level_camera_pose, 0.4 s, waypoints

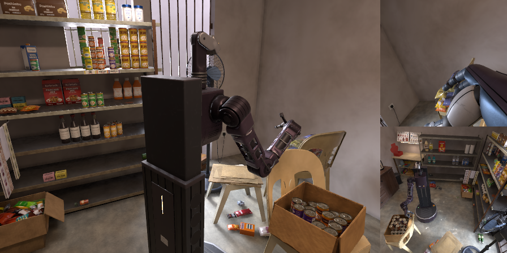R 519 380 1215, -31 41 86, 90 -17 41, 39, tips 13 4 105, 13 74 106, 5 37 62, -8 34 55, -18 33 50. Base. Camera 1348, 0 30 95, 100 1 0
R630595554469541586590483541039t500500500i500500500m500500500r500500500l500500500 B500500500

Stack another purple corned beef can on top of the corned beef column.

R641648500500590543592483536039t500499500
